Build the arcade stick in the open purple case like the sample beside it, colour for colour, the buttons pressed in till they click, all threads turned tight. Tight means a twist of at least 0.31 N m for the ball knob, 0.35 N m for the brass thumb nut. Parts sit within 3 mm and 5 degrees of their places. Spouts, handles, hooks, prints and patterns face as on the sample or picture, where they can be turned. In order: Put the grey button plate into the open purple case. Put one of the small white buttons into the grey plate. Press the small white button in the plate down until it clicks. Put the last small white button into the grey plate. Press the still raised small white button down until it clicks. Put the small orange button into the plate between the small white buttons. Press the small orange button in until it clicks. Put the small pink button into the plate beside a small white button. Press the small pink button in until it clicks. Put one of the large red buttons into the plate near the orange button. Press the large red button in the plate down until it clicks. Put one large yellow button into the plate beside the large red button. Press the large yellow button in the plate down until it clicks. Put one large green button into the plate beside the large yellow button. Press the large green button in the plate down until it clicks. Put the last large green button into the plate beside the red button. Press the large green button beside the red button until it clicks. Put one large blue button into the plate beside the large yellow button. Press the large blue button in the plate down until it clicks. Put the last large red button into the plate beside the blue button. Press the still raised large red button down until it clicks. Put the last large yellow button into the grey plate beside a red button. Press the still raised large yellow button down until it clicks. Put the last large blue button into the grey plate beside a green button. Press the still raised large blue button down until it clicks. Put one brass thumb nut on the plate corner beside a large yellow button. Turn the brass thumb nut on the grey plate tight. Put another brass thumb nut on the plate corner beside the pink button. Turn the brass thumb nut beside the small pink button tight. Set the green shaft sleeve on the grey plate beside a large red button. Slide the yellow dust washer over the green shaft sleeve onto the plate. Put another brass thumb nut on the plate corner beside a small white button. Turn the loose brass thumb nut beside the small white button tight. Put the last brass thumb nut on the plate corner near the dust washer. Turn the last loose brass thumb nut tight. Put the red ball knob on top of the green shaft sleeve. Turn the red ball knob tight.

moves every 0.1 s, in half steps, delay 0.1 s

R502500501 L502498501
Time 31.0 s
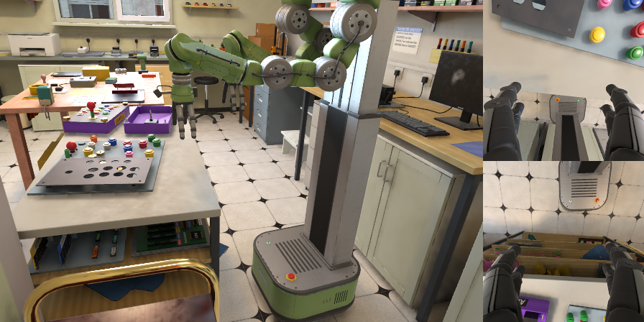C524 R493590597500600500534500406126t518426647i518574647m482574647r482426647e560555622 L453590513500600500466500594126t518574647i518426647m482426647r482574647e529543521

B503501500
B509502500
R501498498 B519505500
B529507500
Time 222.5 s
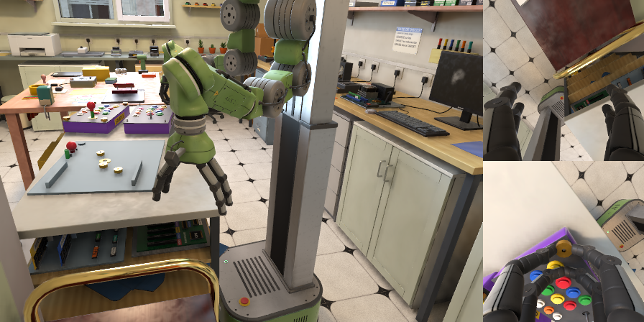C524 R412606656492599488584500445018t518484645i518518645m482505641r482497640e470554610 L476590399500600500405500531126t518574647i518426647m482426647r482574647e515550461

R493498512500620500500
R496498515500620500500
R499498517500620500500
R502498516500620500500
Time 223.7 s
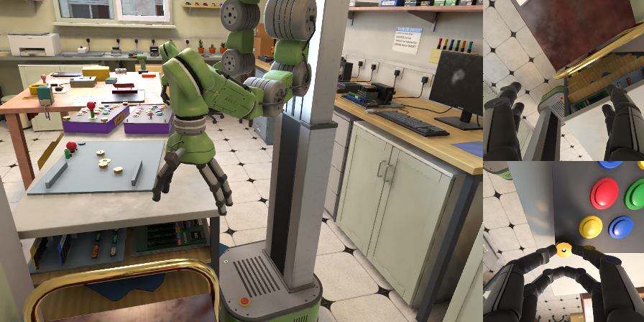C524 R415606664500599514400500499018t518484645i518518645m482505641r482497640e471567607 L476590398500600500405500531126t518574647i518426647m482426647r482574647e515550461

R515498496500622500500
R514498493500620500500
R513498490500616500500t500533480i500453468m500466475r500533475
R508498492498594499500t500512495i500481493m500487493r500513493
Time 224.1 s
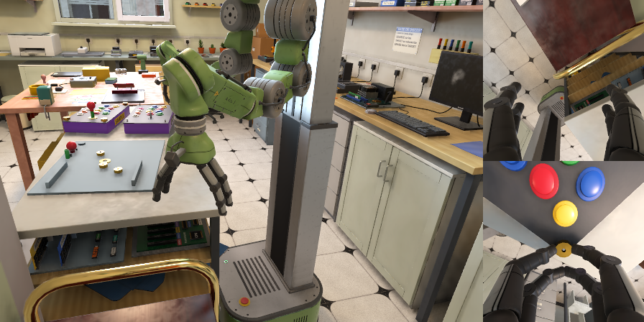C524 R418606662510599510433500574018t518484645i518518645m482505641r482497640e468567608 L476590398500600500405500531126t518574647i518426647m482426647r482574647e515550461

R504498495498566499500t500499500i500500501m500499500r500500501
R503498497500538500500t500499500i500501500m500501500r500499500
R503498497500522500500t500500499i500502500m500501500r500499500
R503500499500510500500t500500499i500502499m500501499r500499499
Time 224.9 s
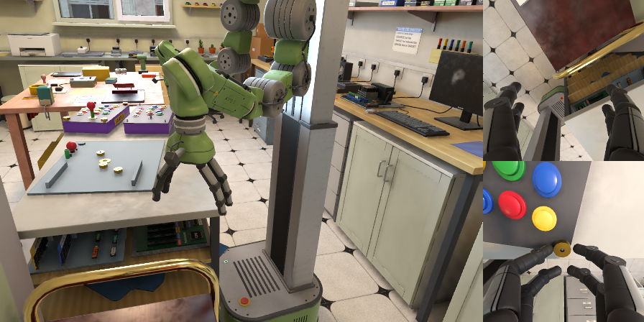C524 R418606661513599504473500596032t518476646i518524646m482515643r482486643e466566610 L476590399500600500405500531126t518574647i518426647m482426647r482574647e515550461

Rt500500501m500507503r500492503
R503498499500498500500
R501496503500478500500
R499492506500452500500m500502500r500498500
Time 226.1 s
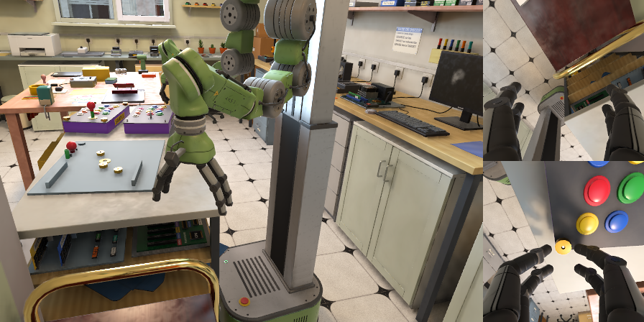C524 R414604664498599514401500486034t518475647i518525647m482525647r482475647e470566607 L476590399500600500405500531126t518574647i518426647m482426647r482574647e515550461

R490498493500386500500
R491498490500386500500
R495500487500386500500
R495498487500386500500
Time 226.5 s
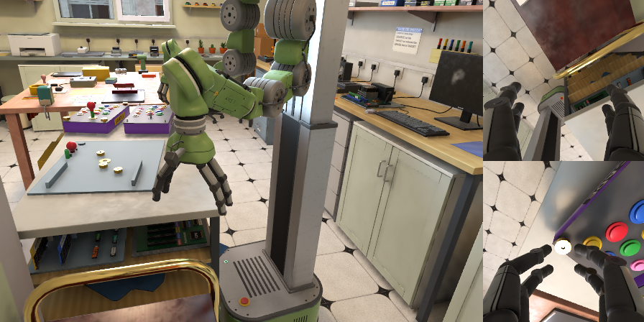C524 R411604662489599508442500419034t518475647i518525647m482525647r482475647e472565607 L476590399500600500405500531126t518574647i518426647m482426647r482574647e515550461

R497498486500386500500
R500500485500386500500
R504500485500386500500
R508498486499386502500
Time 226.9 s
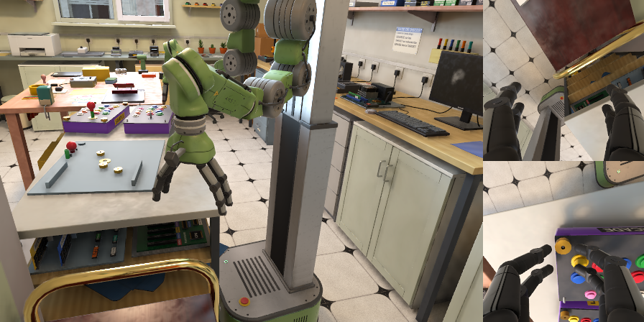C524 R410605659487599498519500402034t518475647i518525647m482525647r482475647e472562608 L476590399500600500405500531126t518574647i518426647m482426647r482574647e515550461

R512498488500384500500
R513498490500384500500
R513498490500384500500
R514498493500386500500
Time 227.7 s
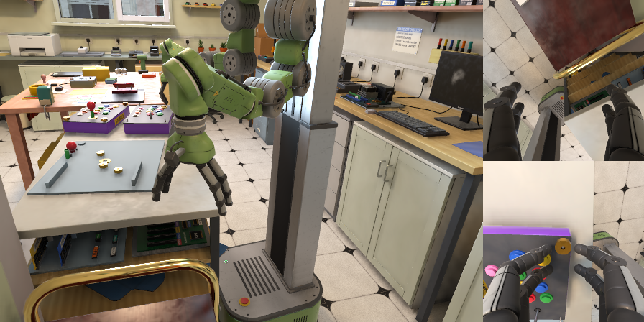C524 R415604656503599486598500522034t518475647i518525647m482525647r482475647e469550611 L476590399500600500405500531126t518574647i518426647m482426647r482574647e515550461

R506508501500462500500t500509500i500492500m500492500r500508500
R504508502500482500500t500512500i500489500m500488500r500512500
Rt500512496i500483494m500483494r500517494
Rt500526486i500462478m500464479r500536479
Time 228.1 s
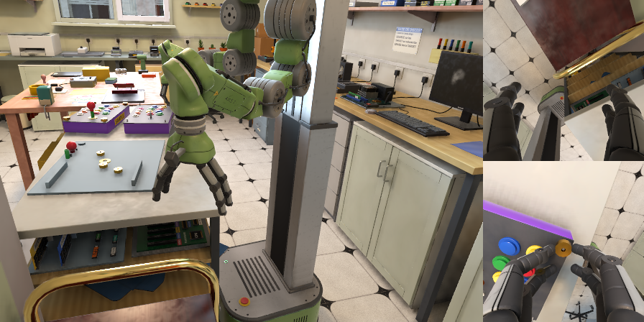C524 R416606656507599488589500545022t518482647i518520647m482517647r482483647e468548611 L476590399500600500405500531126t518574647i518426647m482426647r482574647e515550461

Rt500539473i500447457m500453460r500547460e503472497
R502500501499500502500t500541471i500446454m500460465r500540465e503472499 Le500502500
Rt500542470i500445452m500459465r500541465
hold
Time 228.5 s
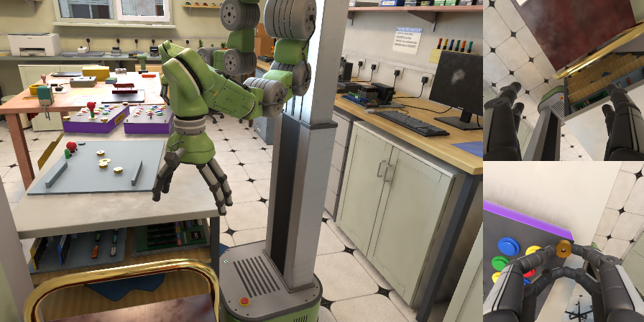C524 R416606656506599487589500545018t518484645i518517645m482505640r482496640e468545611 L476590399500600500405500531126t518574647i518426647m482426647r482574647e515550461

hold
R496498498500544500500t501541471r500540464
R490498498500590500500
R487498499500612500500
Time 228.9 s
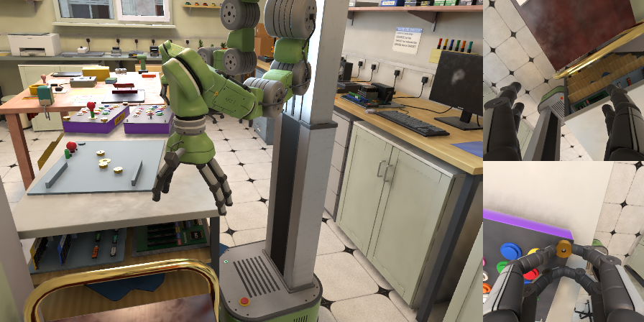C524 R415607655504599486596500526018t518484645i518518645m482504640r482496640e469545611 L476590399500600500405500531126t518574647i518426647m482426647r482574647e515550461

R488498503500614500500
R489498506500614500500
R490498509502614501500
R492498509502614501500
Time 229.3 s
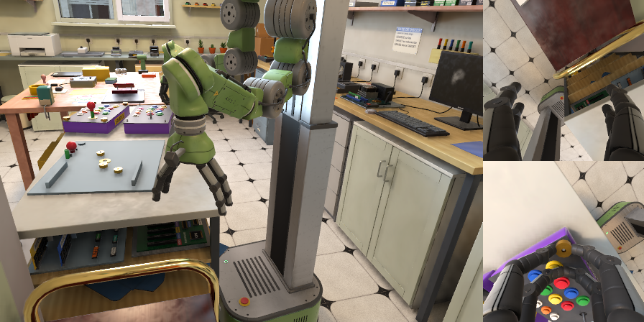C524 R412607656493599488586500449018t519484645i518518645m482504640r482496640e471552610 L476590399500600500405500531126t518574647i518426647m482426647r482574647e515550461

R494496513500614500500
R496498514500614500500
R498498514500614500500
R502496516500614500500
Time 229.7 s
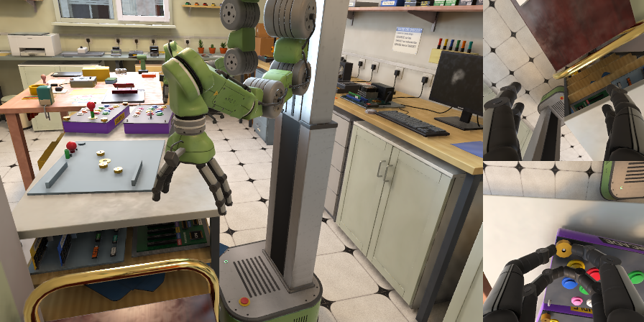C524 R410607659487599497522500403018t519484645i518518645m482504640r482496640e472559608 L476590399500600500405500531126t518574647i518426647m482426647r482574647e515550461

R504496515500614500500
R507496514502614501500
R510496513502614501500
R512498512500614500500
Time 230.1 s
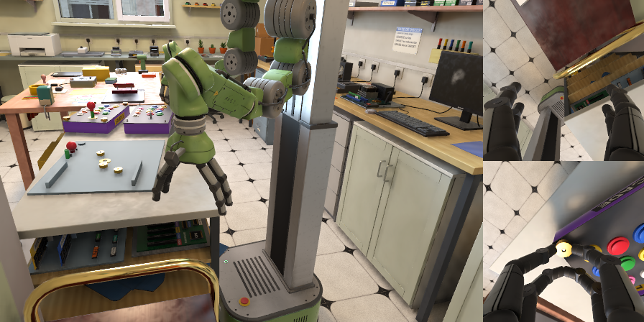C524 R411607663489599509437500422018t519484645i518518645m482504640r482496640e473564606 L476590399500600500405500531126t518574647i518426647m482426647r482574647e515550461

R514496508500612500500
R513496506500592500500
R511496505500570500500
R506496501500540500500
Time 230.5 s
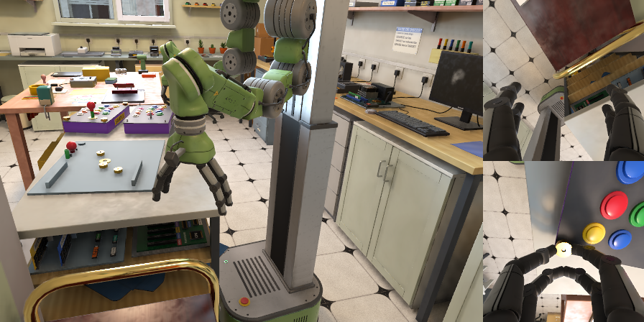C524 R413607664496599514404500472017t518484645i518518645m482504640r482496640e472565606 L476590399500600500405500531126t518574647i518426647m482426647r482574647e515550461

hold
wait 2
R502496501
hold
R502494501
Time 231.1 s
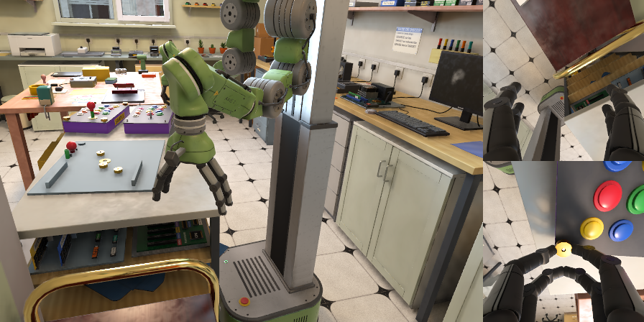C524 R414607664498599514402500482017t518484645i518517645m482504640r482496640e471565606 L476590399500600500405500531126t518574647i518426647m482426647r482574647e515550461

hold
hold
R507494499500544500500
R512494498500578500500
R509494499500564500500
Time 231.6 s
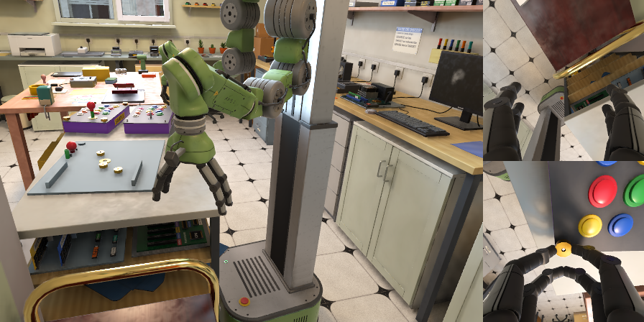C524 R415606664500599514400500500018t518484645i518517645m482504640r482496640e471565606 L476590399500600500405500531126t518574647i518426647m482426647r482574647e515550461

R504494500
hold
hold
R505496498499532502500
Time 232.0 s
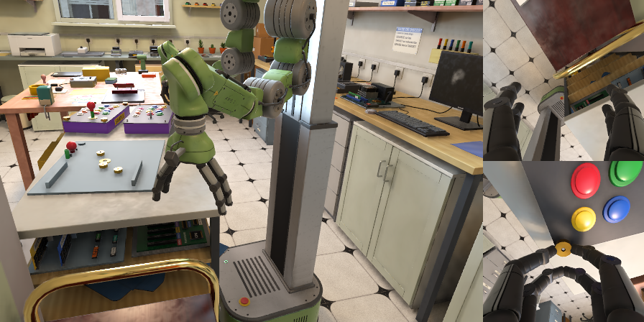C524 R415606664503599514402500518018t517484645i518517645m482504640r482496640e470565607 L476590399500600500405500531126t518574647i518426647m482426647r482574647e515550461

R509496495499556502500
R508496497498546499500
hold
R503494499500508500500
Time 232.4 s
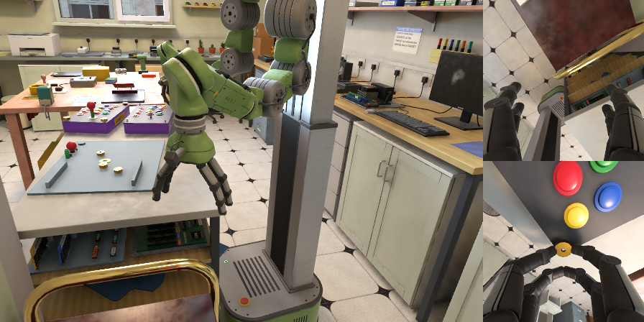C524 R416607664506599513409500542018t516484645i518517645m482504640r482496640e469565607 L476590399500600500405500531126t518574647i518426647m482426647r482574647e515550461

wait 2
Rt502533481i499453468m500467475r500533475
Rt501512495i500481493m500487493r500513493
Rt500499500i500500501m500500501r500500501
Rt500499500i500501500m500501500r500499500
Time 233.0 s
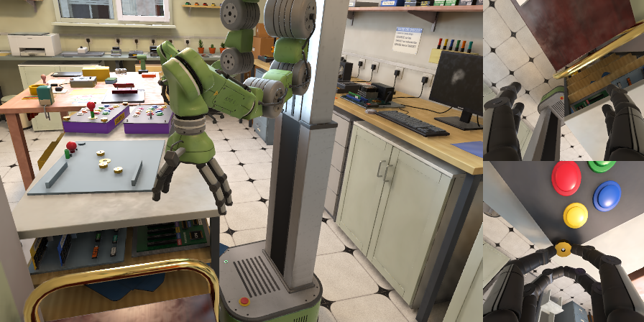C524 R416606664506599513410500543019t516483646i518518646m482505641r482495641e469565607 L476590399500600500405500531126t518574647i518426647m482426647r482574647e515550461

Rt500499500i500502500m500501500r500499500
Rt500499499i500501499m500501499r500499499
Rt501495500i500505500m500507501r500493501
Rt502492500i500507500m500513503r500486503
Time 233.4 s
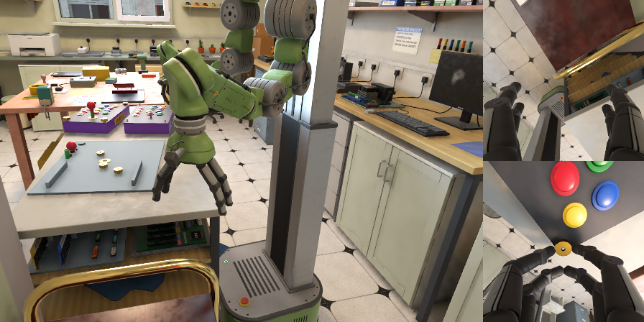C524 R416606664506599513410500544025t516480646i518521646m482507642r482493642e469565608 L476590399500600500405500531126t518574647i518426647m482426647r482574647e515550461

Rt502494501m500515504r500485504
Rt501498500i500502500m500512503r500488503
Rt501500500m500508502r500493502
Rt500501500r500496501
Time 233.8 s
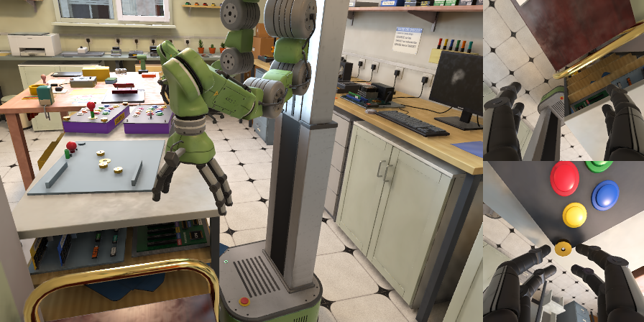C524 R416606664506599513410500544037t518474646i518527646m482522645r482478645e469565608 L476590399500600500405500531126t518574647i518426647m482426647r482574647e515550461

Rr500497501
R502496501
hold
hold
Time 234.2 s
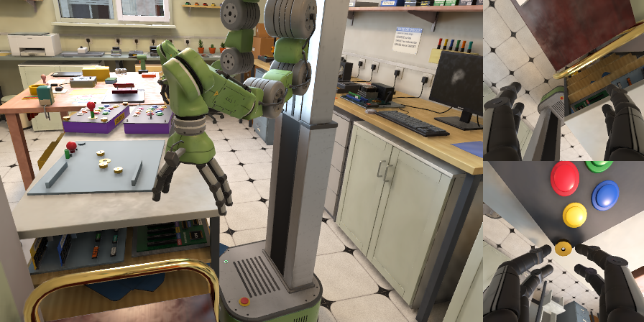C524 R416606664506599513410500544036t518474646i518526646m482525646r482475646e469565608 L476590399500600500405500531126t518574647i518426647m482426647r482574647e515550461

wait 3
R503500499
hold
R503500499
hold
hold
R501486494497498501500
R497472486497494501500t500499500
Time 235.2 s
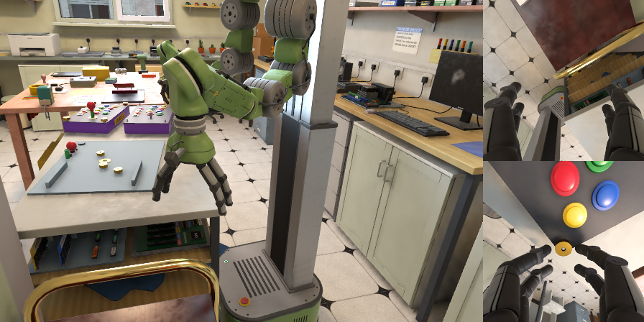C524 R416606663506599513410500544036t518474646i518526646m482525646r482474647e469565608 L476590399500600500405500531126t518574647i518426647m482426647r482574647e515550461

R490468463497488501500t500504500i500494499m500494499r500507499
R481474438496480498500t500501500i500499500m500500501r500501500
R471480409494470498500t500505499i500492498m500492498r500508498
R464484391494464498500t500499501i500502501m500503501r500497501
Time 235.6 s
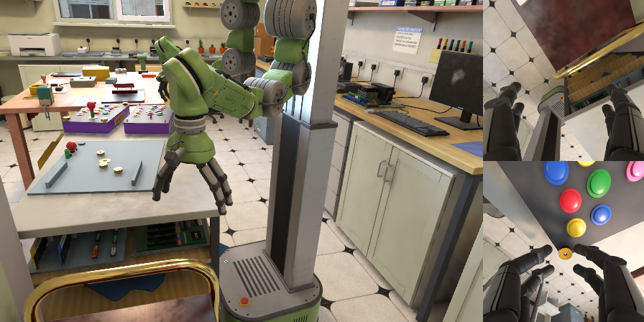C524 R414601656505599511407501537031t518476646i518523646m482523646r482478646e469563605 L476590399500600500405500531126t518574647i518426647m482426647r482574647e515550461

R462486381494462498500
R460486381494462498500t500497501i500504501r500496501
R461484379494462498500m500502500r500498500
R461486379494460498500
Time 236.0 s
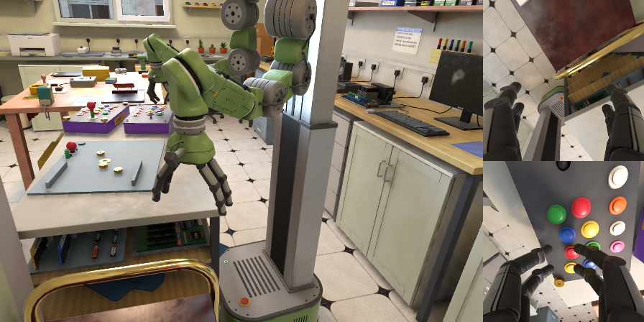C524 R406598633504599509401503511033t518476647i518524647m482525647r482476647e469561596 L476590398500600500405500531126t518574647i518426647m482426647r482574647e515550461

R461488379494460498500
R461490379494460498500
R460496376494460499500
R460504374494462499500
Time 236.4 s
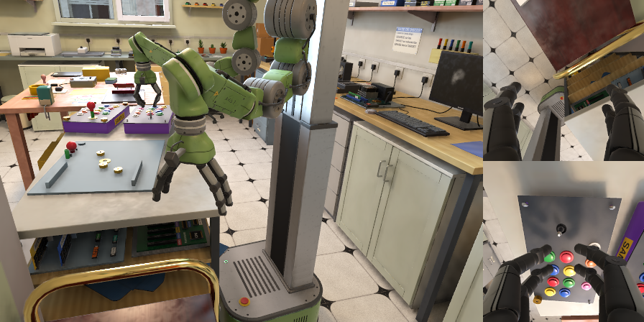C524 R398595607504600508402505483034t518475647i518525646m482525646r482475647e467558589 L476590398500600500405500531126t518574647i518426647m482426647r482574647e515550461

R460510376494462499500
R460516376494460499500
R461520377494460499500
R461522377495462502500
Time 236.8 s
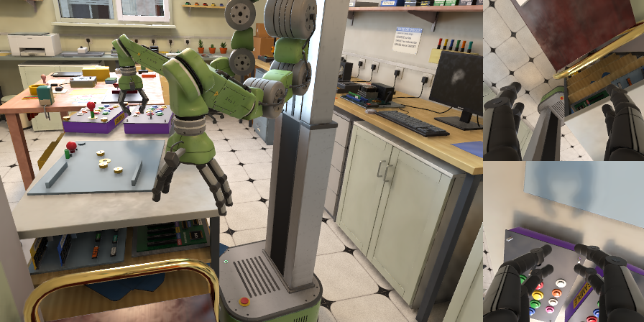C524 R389597581503600506410506456034t518475647i518525646m482525646r482475647e461559581 L476590398500600500405500531126t518574647i518426647m482426647r482574647e515550461

R461522377495462502500
R461520377495460502500
R461520377495460502500
R462520379495462502500
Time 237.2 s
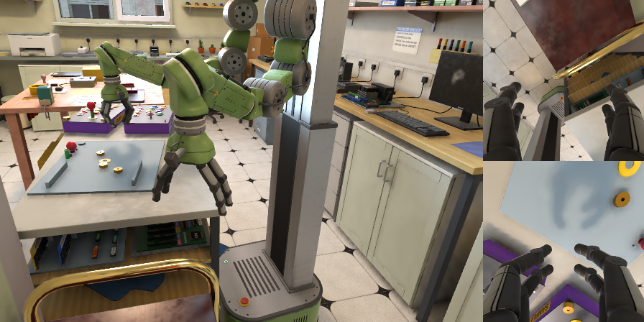C524 R381602555502600504426505433034t518475647i518525646m482525646r482475647e452560571 L476590398500600500405500531126t518574647i518426647m482426647r482574647e515550461

R465518389495466502500
R471516405495472502500
R477514427494478504500
R485514448494482504500
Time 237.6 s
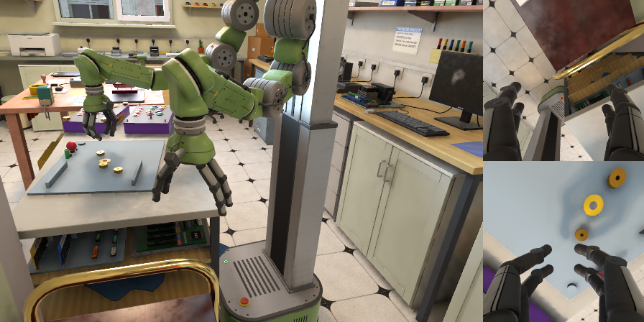C524 R374606532502600503445503417034t518475647i518525646m482525646r482475647e444556560 L476590398500600500405500531126t518574647i518426647m482426647r482574647e515550461

R492510473
R495506491
R498502504499500502500
R500502504
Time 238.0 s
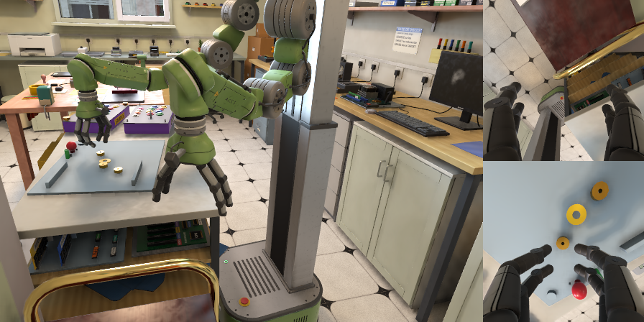C524 R372609524501600500452501413034t518475647i518525646m482525646r482475647e442554556 L476590398500600500405500531126t518574647i518426647m482426647r482574647e515550461

hold
R501498503
hold
hold
hold
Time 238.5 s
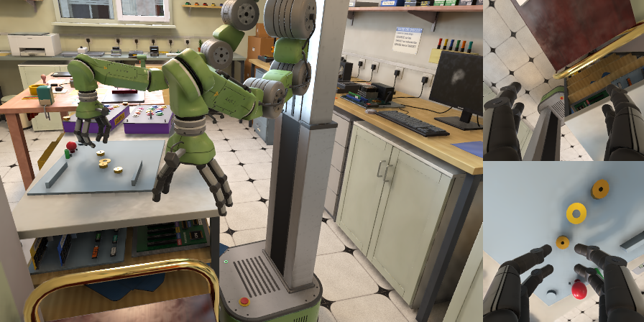C524 R372609524500600500452500412034t518475647i518525646m482525646r482475647e442554556 L476590398500600500405500531126t518574647i518426647m482426647r482574647e515550461

hold
hold
R502498505
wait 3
R502508501e496514498
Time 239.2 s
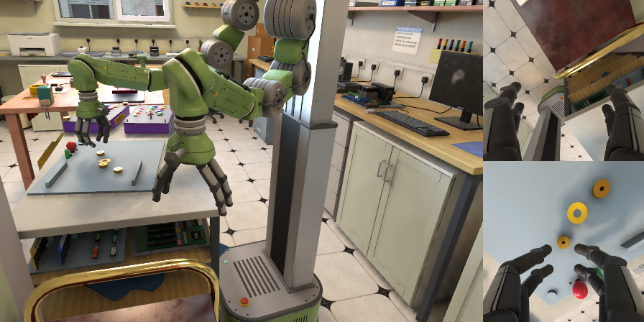C524 R372609525500600500452500412034t518475647i518525646m482525646r482475647e442554557 L476590398500600500405500531126t518574647i518426647m482426647r482574647e515550461

R502518501e496514498
R501528503
R499528502
R503530503
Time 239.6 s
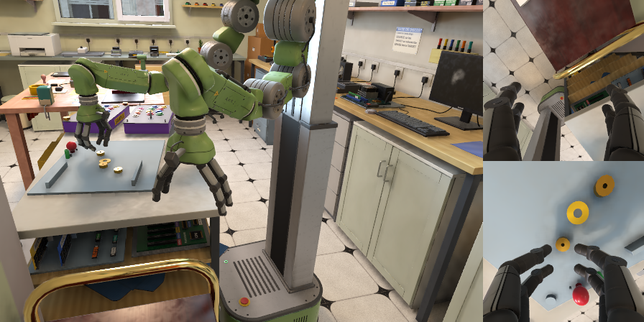C524 R372613525500600500452500412034t518475647i518525646m482525646r482475647e442556557 L476590398500600500405500531126t518574647i518426647m482426647r482574647e515551461

R503522503t500504500i500498500m500498500r500503500
R501514503t500509500i500492500m500492500r500508500
R501510503t500512500i500488500m500489500r500512500
R502504501t500503499i500497499m500497499r500504499
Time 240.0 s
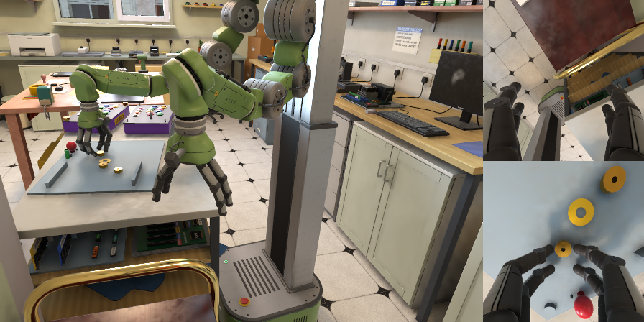C524 R372618525500600500452501413025t518480647i518521647m482521646r482479647e442558557 L476590398500600500405500531126t518574647i518426647m482426647r482574647e515551461

Rt500506497i500491497m500492497r500509497
Rt500512494i500482492m500486493r500515493
Rt500515494i500478491m500481492r500519492
Rm500486494r500513493
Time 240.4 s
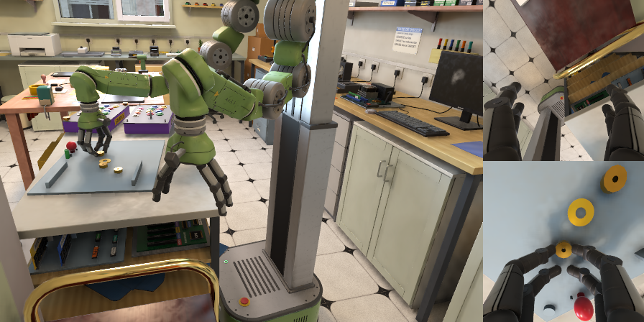C524 R372618525500600500452500412020t518483646i518519646m482509642r482492643e442558557 L476590398500600500405500531126t518574647i518426647m482426647r482574647e515551461

Rt500516494i500477491m500490497r500509496
R502496505
R502486512500494500500
R501478522500488500500
R501474544500476500500
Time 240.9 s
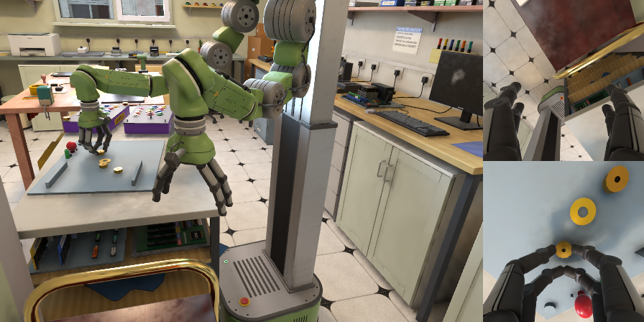C524 R372617526500600500454500411019t518483646i518518646m482506642r482494642e443558557 L476590398500600500405500531126t518574647i518426647m482426647r482574647e515551461

R500474565500462500500
R502472588500448500500
R501472605500438500500
R501472614501432498500
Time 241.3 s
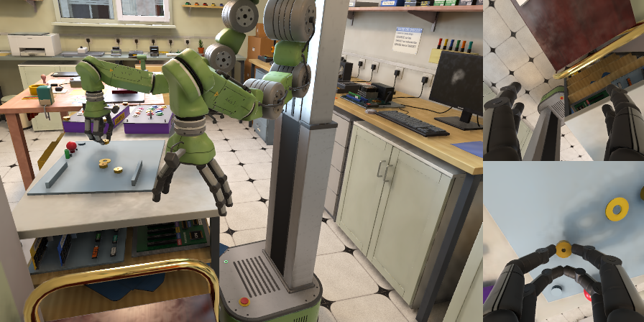C524 R372611540499600500482500402019t518483646i518518646m482506642r482494642e444559563 L476590398500600500405500531126t518574647i518426647m482426647r482574647e515551461

R502472616501430498500
R505472615501428498500
R507474616500428500500
R508474619502428501500
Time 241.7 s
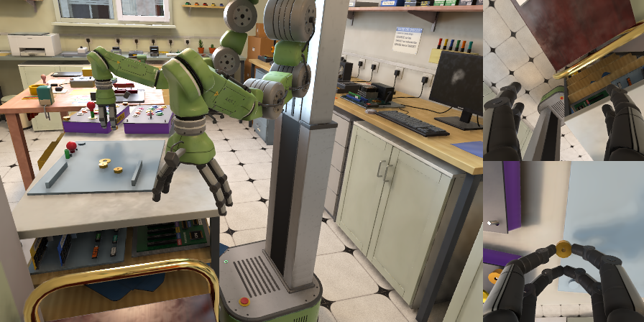C524 R372606563500600500531500405019t518483646i518518646m482506642r482494642e447559574 L476590398500600500405500531126t518574647i518426647m482426647r482574647e515551461

R508478619502430501500
R510482619503428499500
R512488620501428498500
R511494622501428498500
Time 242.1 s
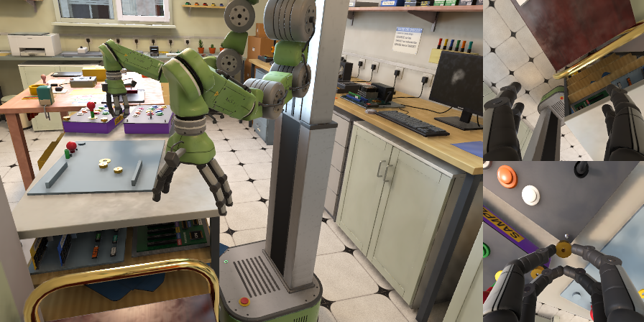C524 R373602588500600500573500432019t518483646i518518646m482506642r482494642e449556583 L476590398500600500405500531126t518574647i518426647m482426647r482574647e515551461

R513496623502428501500
R514498624502428501500
R514496624502428501500
R513496627502428501500
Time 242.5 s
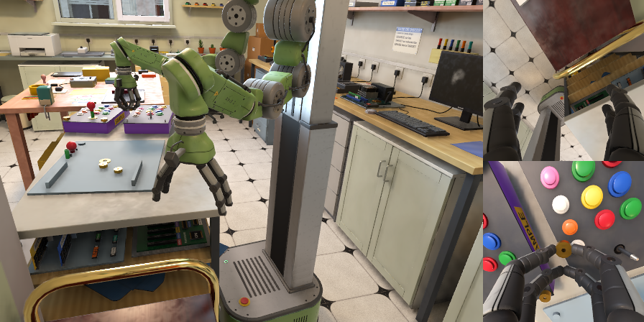C524 R375602613500600500597500476019t518483646i518518646m482506642r482494642e449553594 L476590398500600500405500531126t518574647i518426647m482426647r482574647e515551461

R514496626502428501500
R514498615502434501500
R511498601502444501500
R510502578500456500500
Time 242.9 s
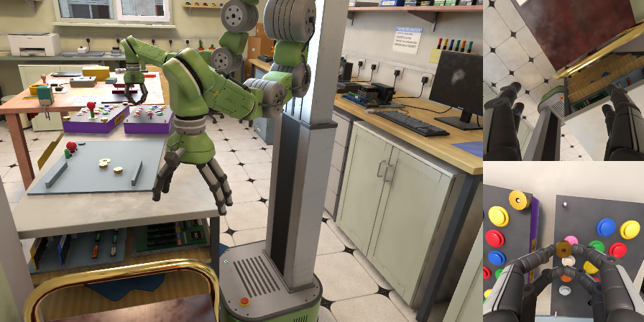C524 R378601638500600500597500524019t518483646i518518646m482506642r482494642e448547605 L476590399500600500405500531126t518574647i518426647m482426647r482574647e515551461

R508504558502468501500
R504506530502482501500
R502504510
R503504499
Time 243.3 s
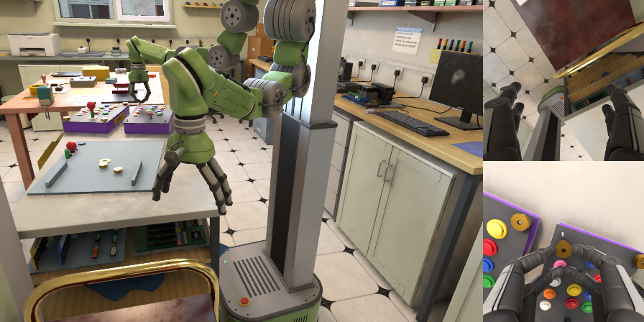C524 R378603649500600500590500543019t518483646i518518646m482506642r482494642e446544611 L476590399500600500405500531126t518574647i518426647m482426647r482574647e515551461

hold
hold
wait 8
R503496497
hold
